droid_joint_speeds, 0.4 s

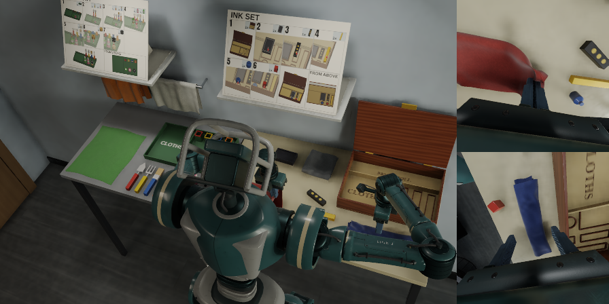R joints 110 86 -124 122 84 -78 -54, 336 -381 112, 0 0 -100, 100 0 0, 73. L joints 57 22 -75 110 62 -97 77, 363 22 66, 0 -7 -100, -7 -100 7, 3. Torso joints 429. Base. Camera -568 -419 1512, 56 36 -75, 39 -91 -15

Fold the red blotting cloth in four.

[0.00, 0.00, 0.00, 0.00, 0.00, 0.00, 0.00, 0.34, -0.01, 0.27, 0.17, 0.21, 0.14, 0.05, -0.09, 0.95, 0.000, 0.000, 0.000, 0.000]
